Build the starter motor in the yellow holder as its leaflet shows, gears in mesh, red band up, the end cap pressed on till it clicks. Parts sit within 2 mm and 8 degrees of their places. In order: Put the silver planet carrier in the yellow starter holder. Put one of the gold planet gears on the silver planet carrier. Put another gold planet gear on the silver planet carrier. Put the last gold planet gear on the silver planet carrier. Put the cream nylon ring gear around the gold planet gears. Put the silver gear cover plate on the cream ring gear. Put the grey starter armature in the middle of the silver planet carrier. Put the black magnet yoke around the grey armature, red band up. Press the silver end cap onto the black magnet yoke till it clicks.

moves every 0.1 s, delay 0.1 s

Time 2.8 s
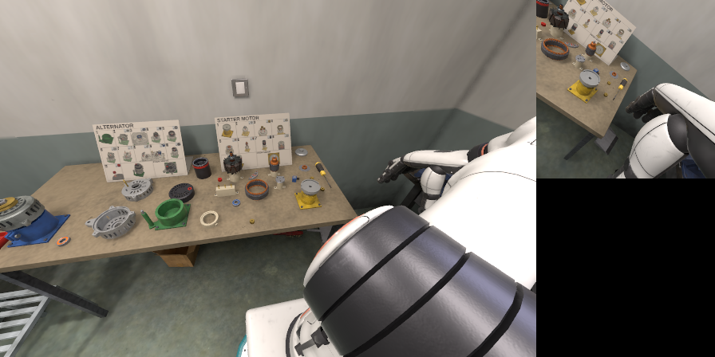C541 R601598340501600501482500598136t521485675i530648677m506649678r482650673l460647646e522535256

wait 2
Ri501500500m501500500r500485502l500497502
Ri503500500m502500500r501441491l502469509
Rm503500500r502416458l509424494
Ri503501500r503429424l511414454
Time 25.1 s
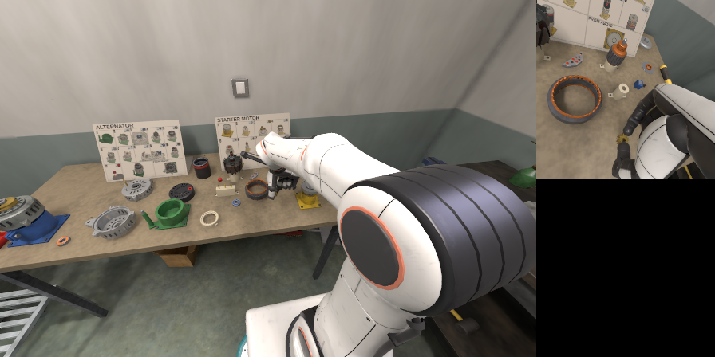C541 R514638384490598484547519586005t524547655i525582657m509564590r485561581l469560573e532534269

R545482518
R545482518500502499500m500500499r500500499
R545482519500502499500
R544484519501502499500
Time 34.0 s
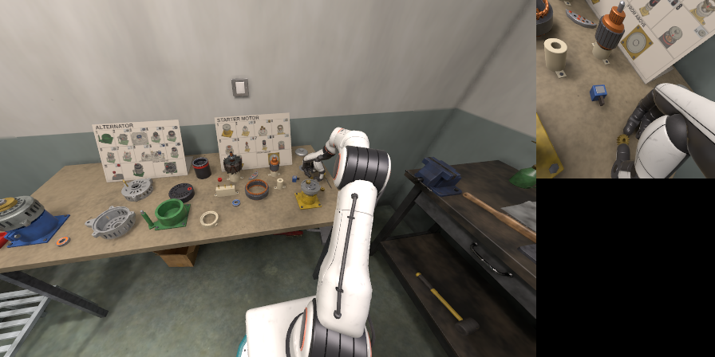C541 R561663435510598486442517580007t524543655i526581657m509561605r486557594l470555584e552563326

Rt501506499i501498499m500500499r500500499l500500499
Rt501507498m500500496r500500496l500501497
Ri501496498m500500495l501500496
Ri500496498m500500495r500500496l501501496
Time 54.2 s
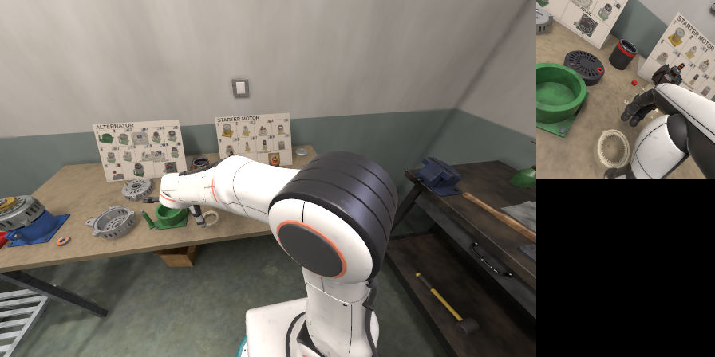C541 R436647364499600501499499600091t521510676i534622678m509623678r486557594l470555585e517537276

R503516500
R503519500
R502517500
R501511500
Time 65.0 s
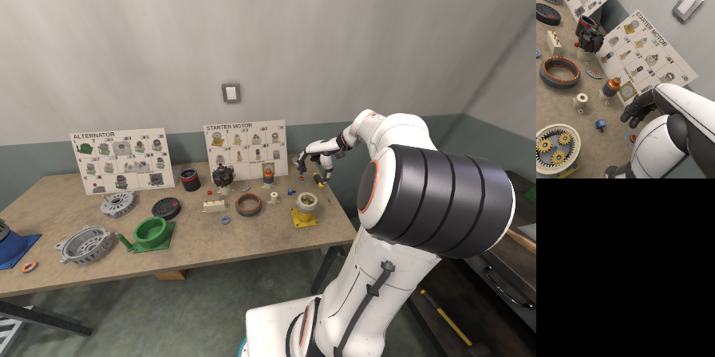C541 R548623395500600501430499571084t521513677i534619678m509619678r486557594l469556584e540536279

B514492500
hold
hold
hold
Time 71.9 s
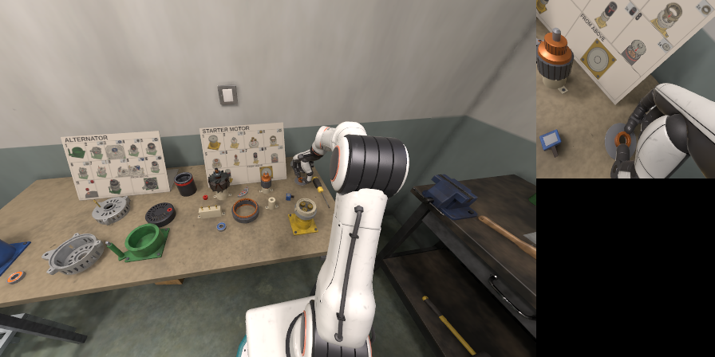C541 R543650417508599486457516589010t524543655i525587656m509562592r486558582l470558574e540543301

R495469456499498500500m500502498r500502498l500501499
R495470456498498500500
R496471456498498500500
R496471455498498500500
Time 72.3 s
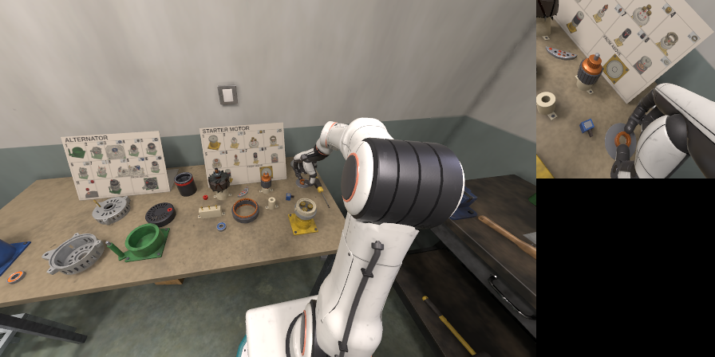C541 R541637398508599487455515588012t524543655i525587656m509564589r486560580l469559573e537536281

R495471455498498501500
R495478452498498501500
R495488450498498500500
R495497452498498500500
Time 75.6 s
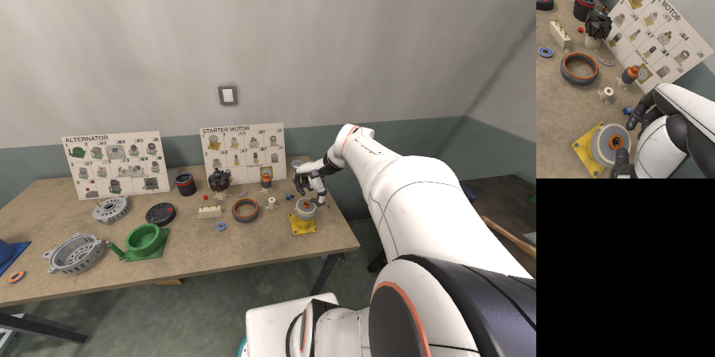C541 R538624363509599486450517585021t524537655i524596656m509561601r486556588l469557579e530535248

Rm500501504r500501505l501500502
Rr500500503l501500502
Rr500500503l501500502
Rl500500502
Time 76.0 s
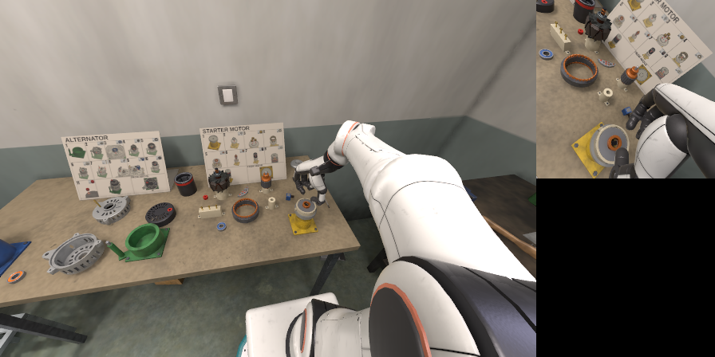C541 R538624363509599485450517585021t524537655i524596656m509562605r486557593l470557582e530535248

Rt500497505i500503506m500500506l500500502
Rt500483517i499520519m499505530l500499502
Rt499465521i501540521m498535560
Rt499456514i509543512m499567562l501499501
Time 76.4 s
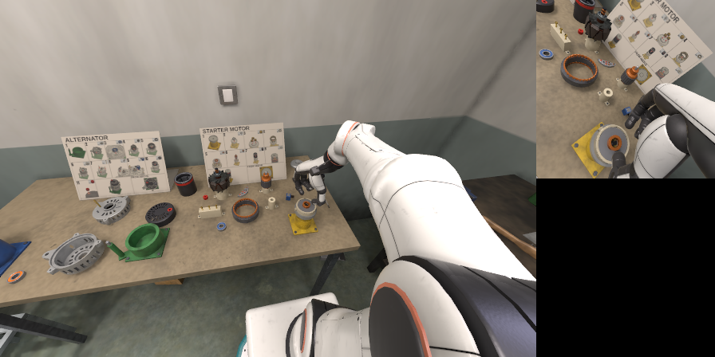C541 R538624363509599485450517585072t524511675i523629679m506579654r486557594l469556584e530535248

R500499500t499467504i510528501m501579539
Rt498484499i508511499m503545514
Rt498494499i503504499m502525501
Rt499497499
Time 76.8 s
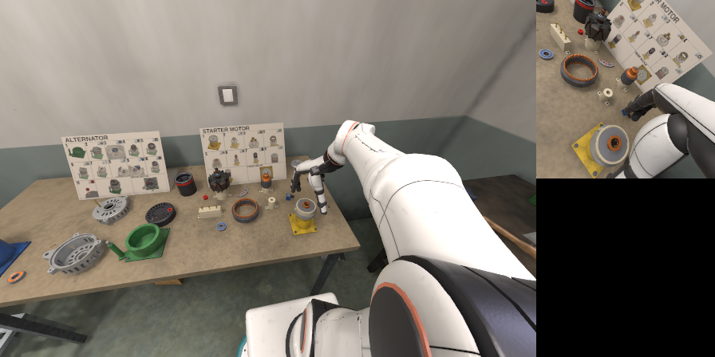C541 R538624363509599485450517585136t522486676i533648677m509642679r486557594l470555584e531535248

hold
R498500502t500505501i500496501m500495499
R493499509501500501500t500511501i500490501m500489499
R486498518502498501500t500514501i500487501m500489500
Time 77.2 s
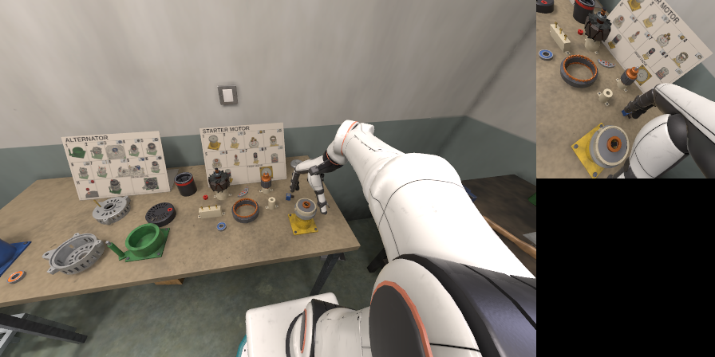C541 R537624365508599486450516585131t522490676i533643678m509642678r486557594l470555584e531535249

R477497528502497502500t500513500i500489500m500488500
R470495536503496502500t500512500i500490499m500487500
R467495540504496503500t500513500i500490500m500488500
R466495541505496503500t500513500i500489500m500488500
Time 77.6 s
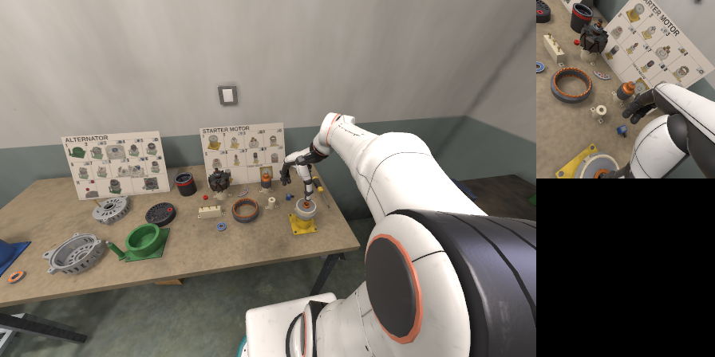C541 R525622379507599489445513583099t522507677i533628678m509626678r486557594l470555584e534534261

R466495541505496503500t500512500i500487500m500488500
R466495541506496504500t500509500i500489500m500489500
R467496540506496504500t500503500i500496500m500495500
R468502539505496504500t500502500i500496500m500497500
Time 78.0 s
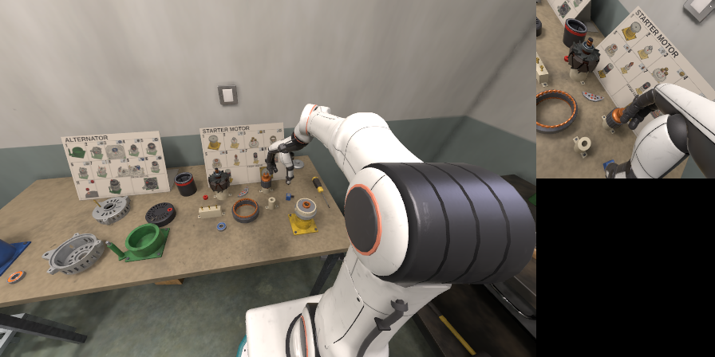C541 R508620399503600496439505579074t522519677i533615678m509614678r486557594l470555584e534535276

R470514536505496503500i500498500r500500499
R476523529505497503500t500499500i500499500
R484521519t500501500i500499500m500499500
R492514511503499502500t500506500i500497500m500497500r500500498l500500499
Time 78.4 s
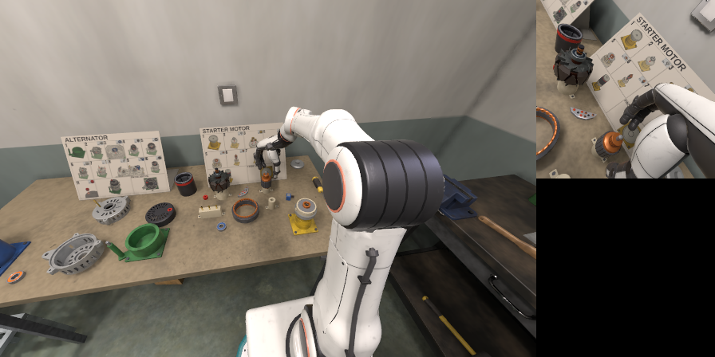C541 R498629410501600499436501577072t522519677i533613678m509612678r486557593l470555584e532538289

R497506504t500501500i500499500m500499500r499500500l500500501
Rm500501500r500500501l500500501
hold
hold
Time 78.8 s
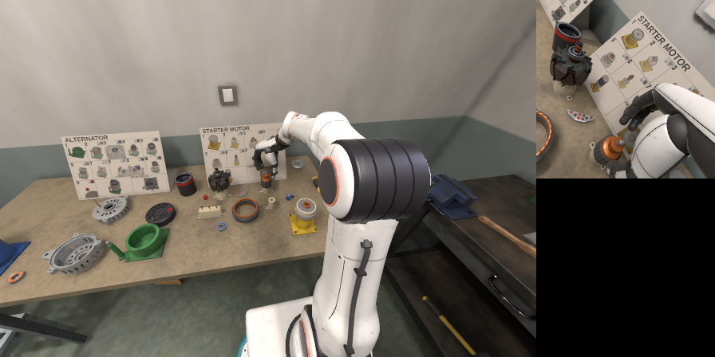C541 R498630411500600500435500576070t522521677i533612678m509612678r486557594l470555585e532538290

hold
R500499499
R501499499
hold
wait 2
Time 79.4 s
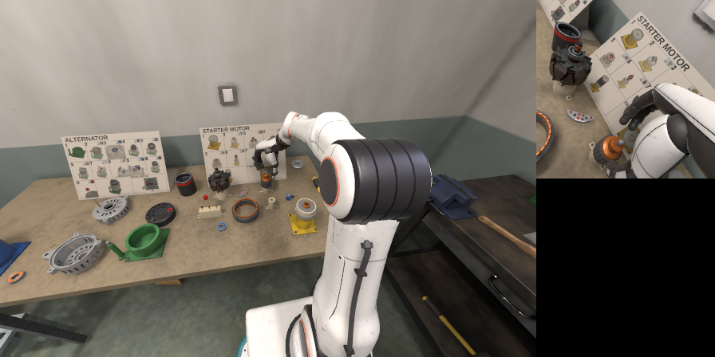C541 R498630411500600501435499576071t522520677i533612678m509613678r486557594l470555585e532538290

R500502499
R500507499
R500513498
R499517498
R500519499
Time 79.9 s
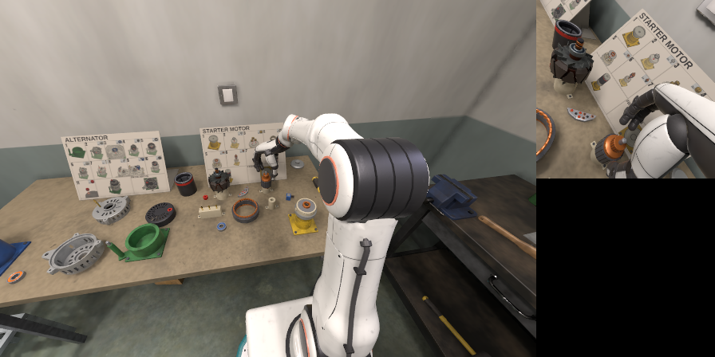C541 R498634411500600501435499576071t522520677i533612678m509613678r486557594l470555585e532539291

R500518499
R501514499
R500509499
R501504499
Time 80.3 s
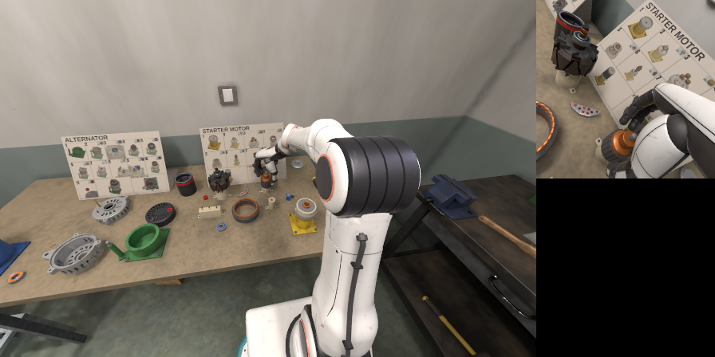C541 R497642411500600500435500576071t522520677i533612678m509613678r486557594l470555585e531540293

hold
hold
hold
R500499499t500506500i500494500m500495500
Rt500511500i500489500m500489500
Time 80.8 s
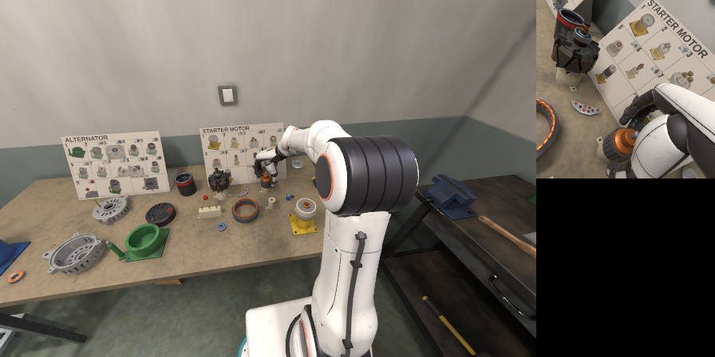C541 R498642411500600501435499576071t522520677i533612678m509612678r486557594l470555585e531540293

Rt500512500i500488500m500488500
Rt500511500i500488500m500488500
Rt500505500i500488500m500488500
Rt500503499i500499499m500500499r500500499l500500499
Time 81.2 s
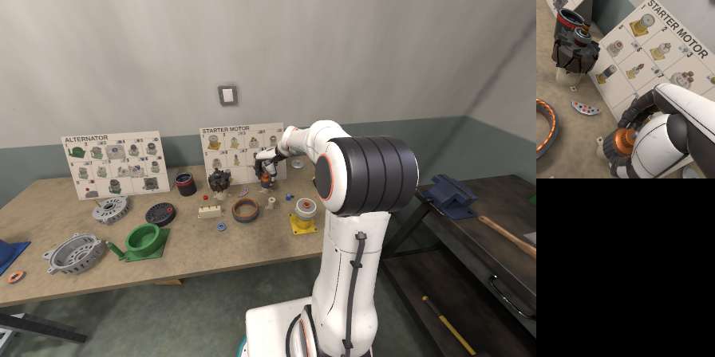C541 R497642411500600501435499576046t522531677i534598679m509598679r486557594l470555585e531540293

Rt501513497i499496498m500497497r500500496l500501497
Rt502523494i499493497m499494496l501501496
Rt502524494i499490497m499491497r500500496l501501496
Rt502525494i499487497m499488497r500500496l501501496
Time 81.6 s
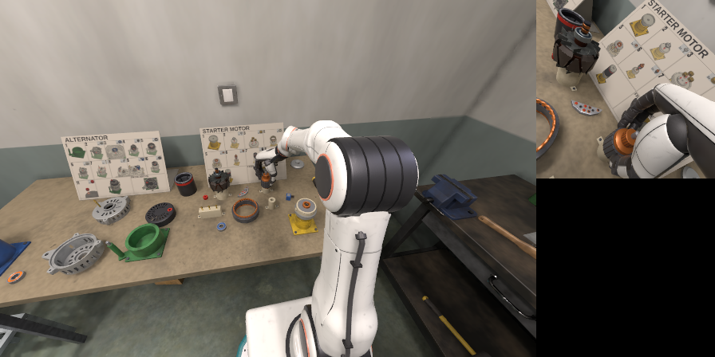C541 R497642411500600501435499576044t522533676i534598678m509599677r486557590l470556581e531540293

Rt501524495m500488497r500500496
Rr500501496l501501497
Rr500501496l500501497
hold
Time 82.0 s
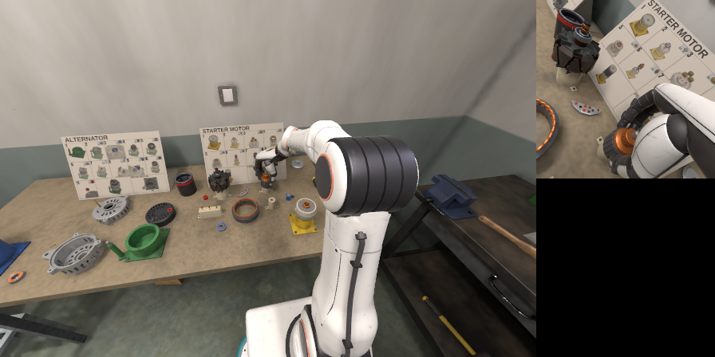C541 R497642411500600501435499576044t522533676i534598678m509598677r487558585l470558577e531540293

Rr499501496l500501497
R501495499
R501490499r499501497l500501497
R500480500
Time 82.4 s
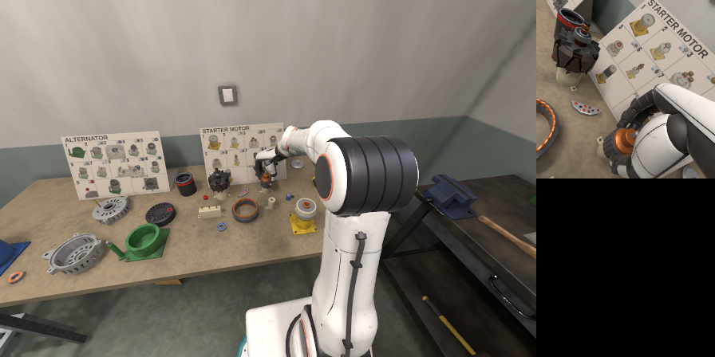C541 R498642411500600500435500576044t522533677i534598678m509598678r486558581l469559574e531539293

R500468500t502524494r500502498
R504460495
R509459488500499500500
R516464479500497500500
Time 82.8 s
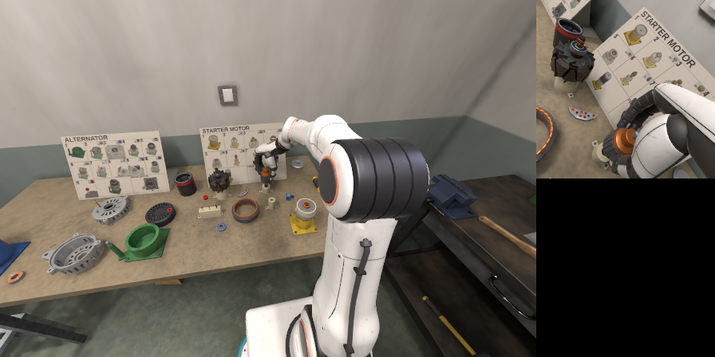C541 R499628409500600501435499576044t522533677i534598678m509598678r486560579l469559572e532537286

R524471470500495500500
R529476465499494500500
R530478463499494500500
R530479462499494499500
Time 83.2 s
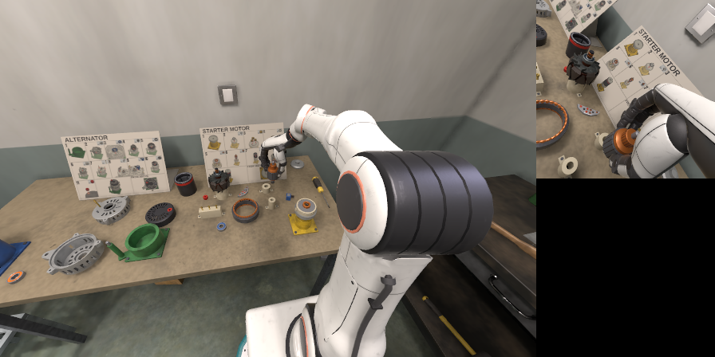C541 R509618397499600502430498571044t522533677i534598678m509598678r486560579l469559572e534535273

R531480461498494499500
R530480462498494500500
R530480462498494500500
R530479462498494499500
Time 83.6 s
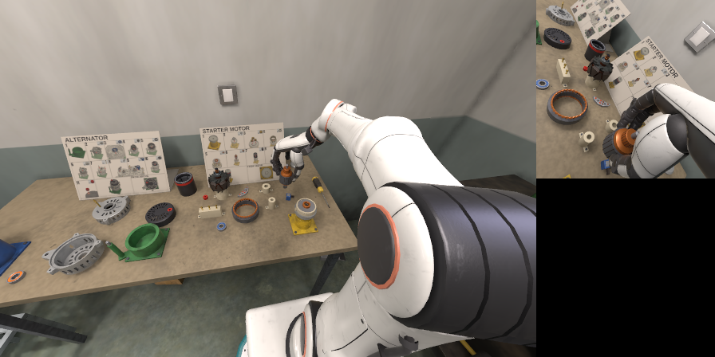C541 R523610379499600503423498564044t522533677i534598678m509598678r486560579l469559572e533534259

R530480462497495499500
R528485465497495500500
R524494469498495500500
R517502478498496499500
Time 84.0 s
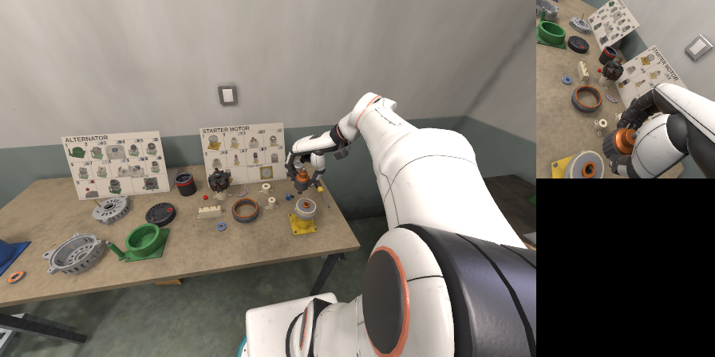C541 R535604364499600503419498558044t522533677i534598678m509598678r486560579l469559572e530535251

R509508489
R502508497
R500504500
hold
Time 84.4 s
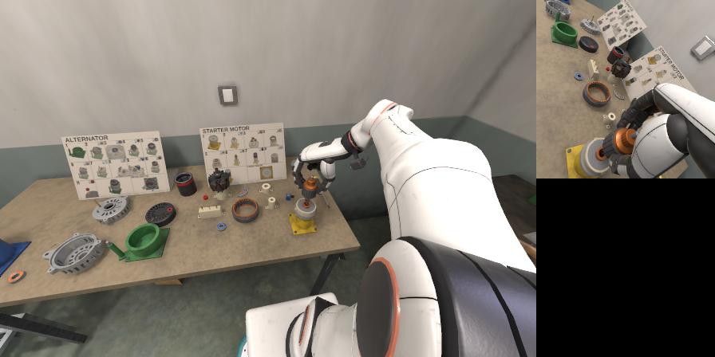C541 R537608361500600502418499557044t522533677i534598678m509598678r486560579l469559572e529535251

hold
hold
R500498499
R500500499
R500502499
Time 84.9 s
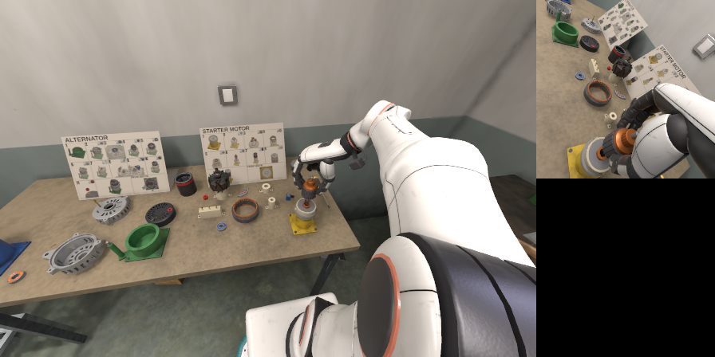C541 R537608361500600501418500557044t522533677i534598678m509598678r486560579l469559572e529535251

R500502499501500500500
R500502499
R500502499
R500502500
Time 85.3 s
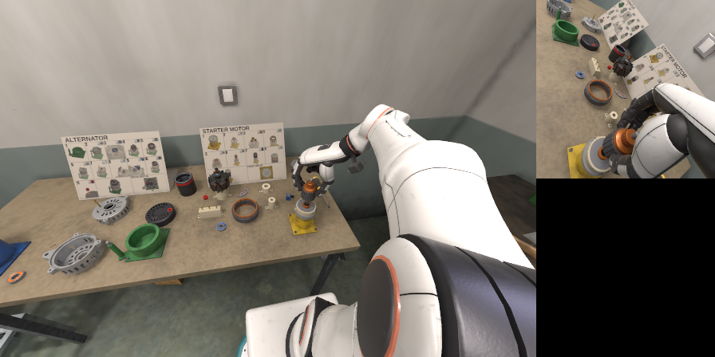C541 R537611361500600502418499557044t522533677i534598678m509598678r486560579l469559572e529535251

R501502500
R501502499
R500502499
R499502499
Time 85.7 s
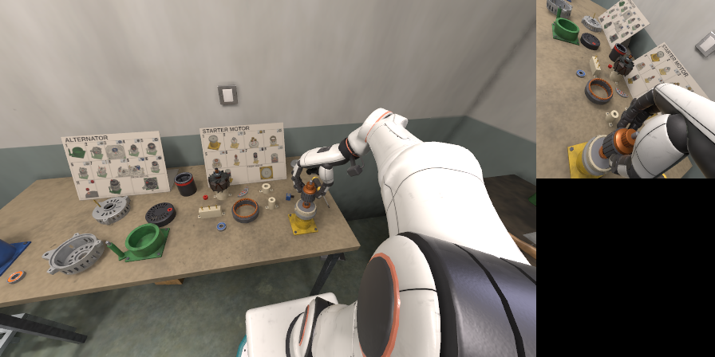C541 R537613361501600502418499557044t522533677i534598678m509598678r486560579l469559572e529535251

R500502499
R500502500501498500500
R500501500501494500500
R500501499500492500500
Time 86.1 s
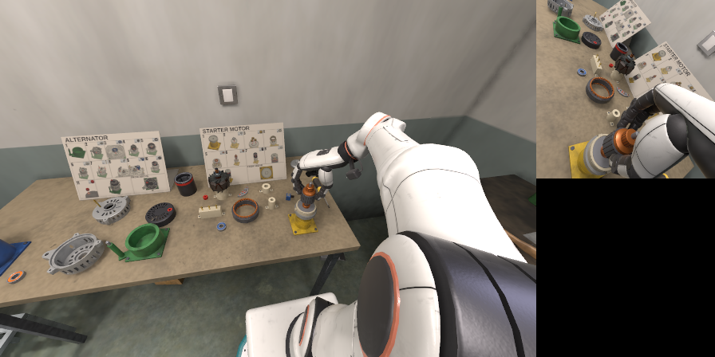C541 R537615362501600503415499553044t522533677i534598678m509598678r486560579l469559572e530535252

R501501499499491500500
R501501500500491500500
R500501500500491501500
R500501499500491501500
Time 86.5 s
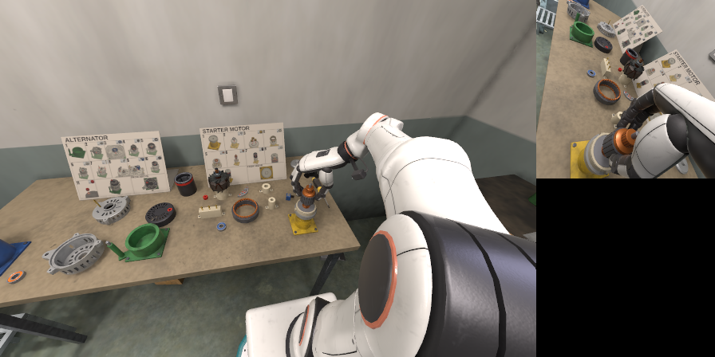C541 R537617362500600503409499541044t522533677i534598678m509598678r486560579l469559572e532534257

R501501500500491500500
R500501499499491500500
R500502499499491500500
R500501500500493500500t503524494i497487497r499501500
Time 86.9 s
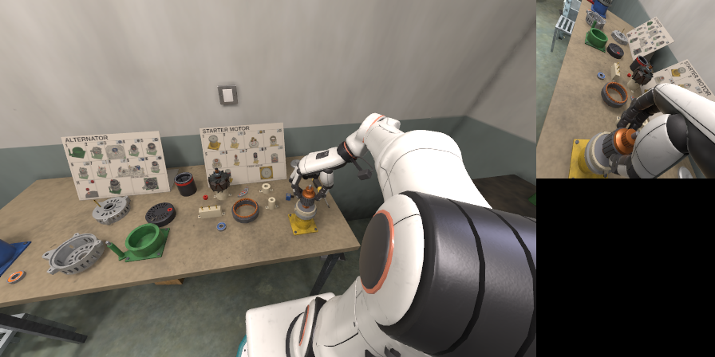C541 R537618362500600502404499528044t522533677i534598678m509598678r486560579l469559572e534534262

R500500499500496500500
hold
hold
R500501500t501518496i498490498m500491497
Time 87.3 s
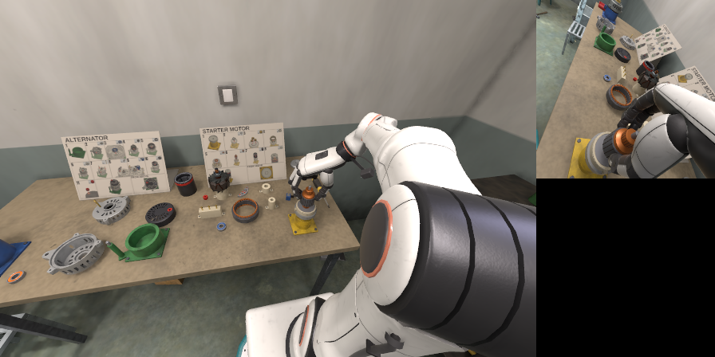C541 R537618362500600502403499525044t523533677i533598678m508598678r485561580l469559572e534534263

Rt500506499i499497499m500497499
R500500499t500499500i500501500m500501500
R500498499t500499500i500501500
R500490499t500499500i500502500m500502500
R500480500t500498500i500502500m500502500
R500468500t500495500i500506500m500506500r500499502l500499502
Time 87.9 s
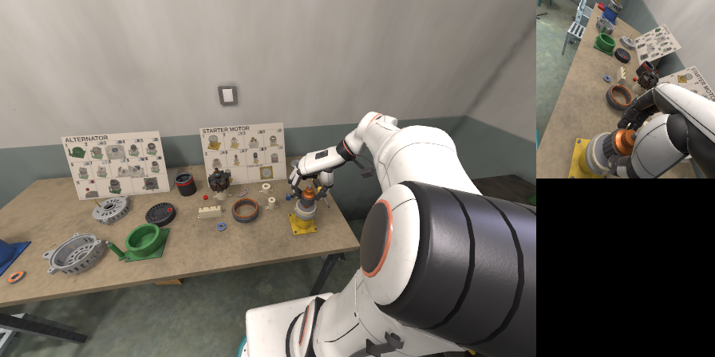C541 R537614362500600502403499525049t522530677i533600678m508601678r485561580l469559572e534534262

R497462501t500490500i500511500m500511500r500498506
R485461506499502500500t499486500i500515500m500515500r500498505l501497507
R471467511499503500500t499484500i500517500m500517500r500498509l501499504
R458481515500503500500t499484500i500516500m500516500l501498507
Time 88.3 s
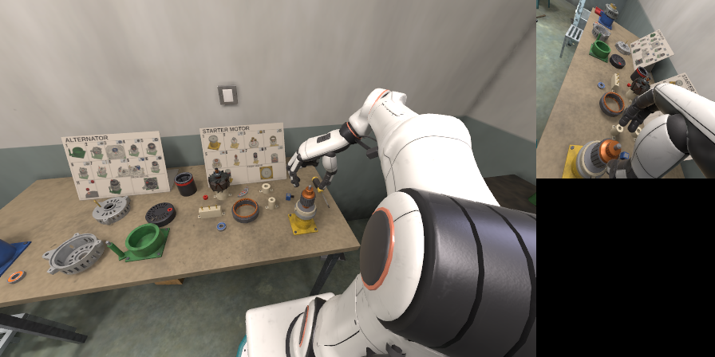C541 R533600363500600502404499527074t522518677i533614678m508614678r486558585l469557577e533534261

R452495516500504500500t500490500i500511500r500499506l501499506
R448503517500505501500
R449505517501505501500r500500503
R447505518502505501500l500500501
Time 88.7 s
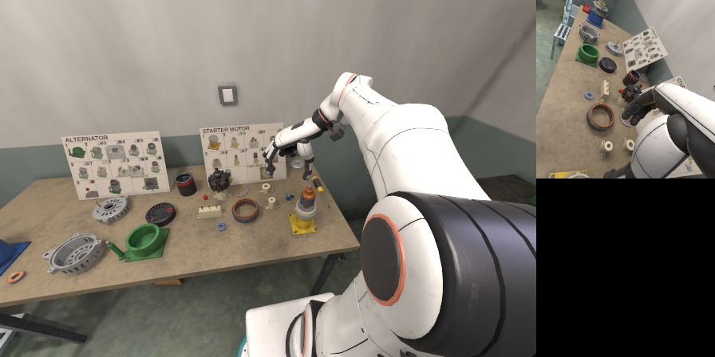C541 R512598370501600500406501533100t521506677i533627678m508627678r486557592l470556584e534534262

R448505517502505501500
R448505517502505502500
R448505517502504502500
R448505518502504502500
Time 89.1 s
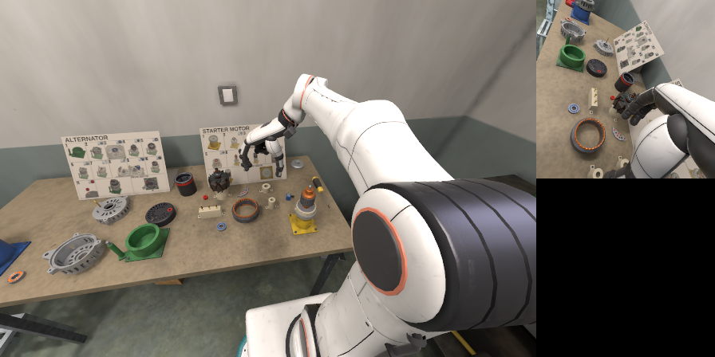C541 R487600379501600500408501540101t521506677i533627678m508627678r486557594l469556584e533534268

R448505518502505502500
R448505518502505502500
R448505517502505502500
R449505517502505502500
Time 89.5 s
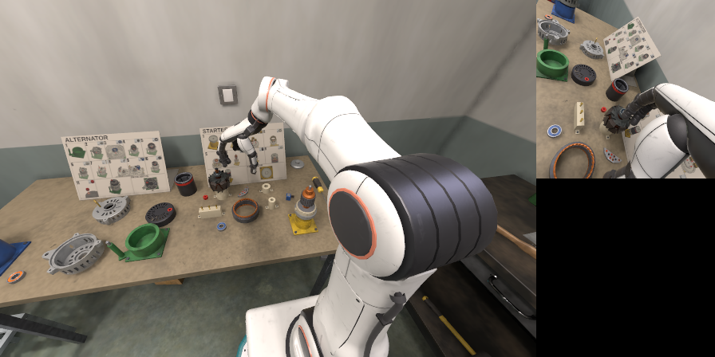C541 R467602386501600500411501546101t521506677i533627678m508627678r486557594l469556584e529536278

R449505517501504501500
R448505518501504501500
R448505518502505502500
R448505518502505502500
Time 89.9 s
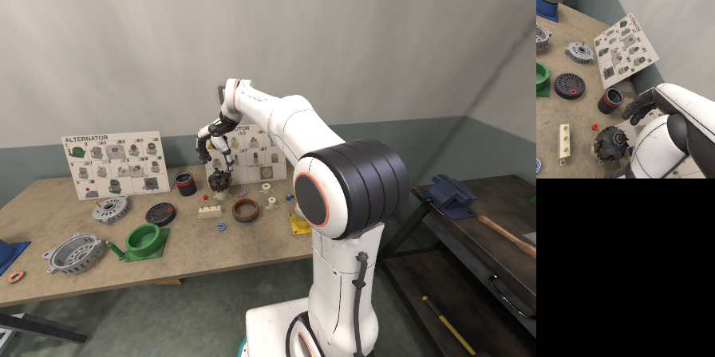C541 R442605394501600499415501552101t521506677i533627678m508627678r486557594l469556584e520540290

R448505518502505502500
R448505518501505501500
R450506517501504501500
R452513516502504502500
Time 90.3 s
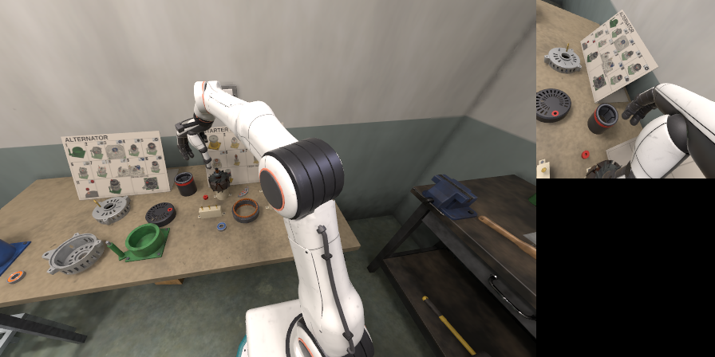C541 R422607401501600499418502558101t521506677i533627678m508627678r486557594l469556584e507548302

R454520516502504502500
R459527514501504501500
R464532512501503501500
R473527509502502502500
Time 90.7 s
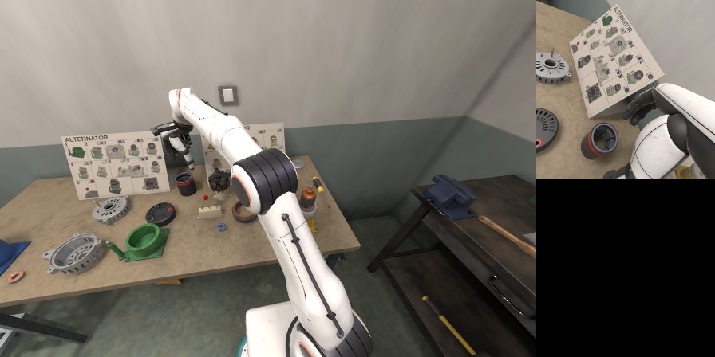C541 R401618408501600499422502563101t521506677i533627678m508627678r486557594l469556584e495560311

R483517506502502502500
R493508503
R499503501
hold
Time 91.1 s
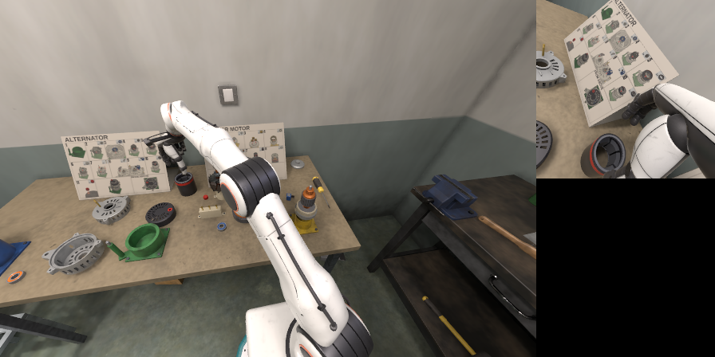C541 R396623409500600500423500564101t521506677i533627678m508627678r486557594l469556584e492564313

hold
R501499499500500500500
hold
R501501499
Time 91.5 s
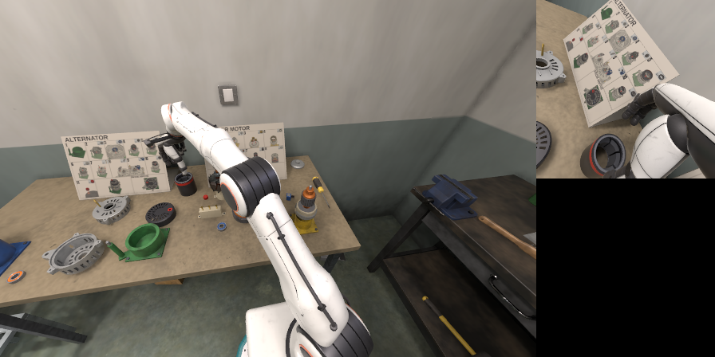C541 R396623409500600500423500564101t521506677i533627678m508627678r486557594l469556584e492564313

R502505500
R503511501
R504517502
R505521501
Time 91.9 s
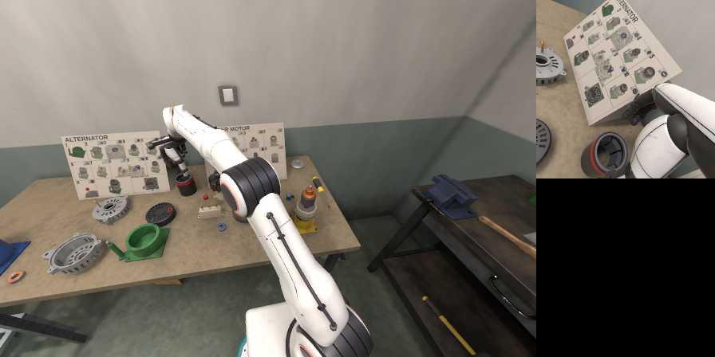C541 R397629410500600500423500564101t521506677i533627678m508627678r486557594l469556584e492564313

R505522501
R504522501
R502522500
R501519499
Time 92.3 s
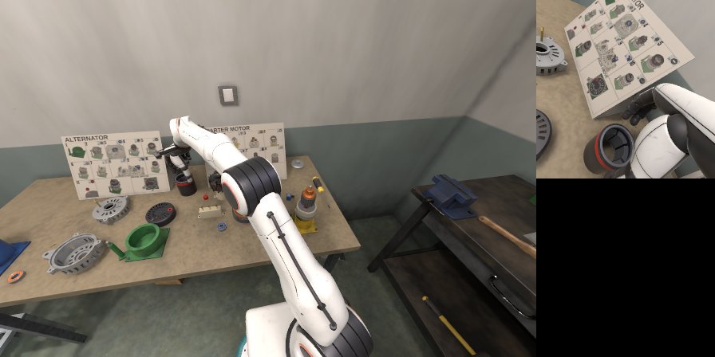C541 R398638411500600500423500564101t521506677i533627678m508627678r486557594l469556584e492564314

R501514498
R501507499
hold
hold
